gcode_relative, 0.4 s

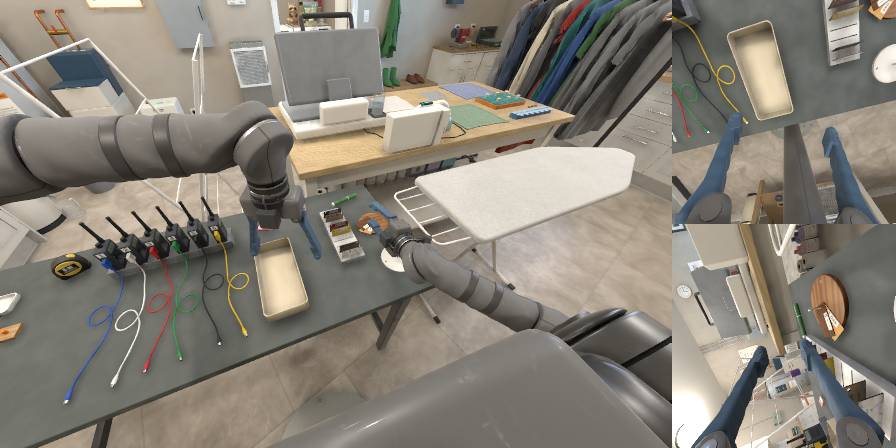R 555 -320 118, 97 1 -23, -23 8 -97, 50. L 415 -22 232, 0 0 -100, -39 -92 0, 124. Camera 96 -26 628, 65 -23 -72, -33 -94 0

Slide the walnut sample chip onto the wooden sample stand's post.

T1 G91 G1 X-5.6 Y-0.1 Z13.3
T2 G91 G1 X0.1 Y0.0 Z0.0
